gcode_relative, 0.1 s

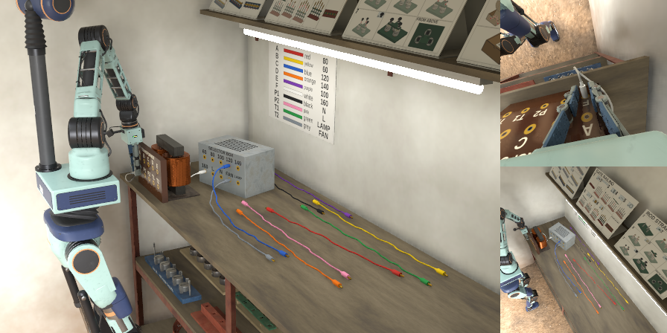R 305 368 68, 8 0 -100, -1 100 -1, 25. Base. Camera -508 -2234 966, 43 85 -31, 89 -46 -1

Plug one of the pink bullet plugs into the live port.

G4 P0
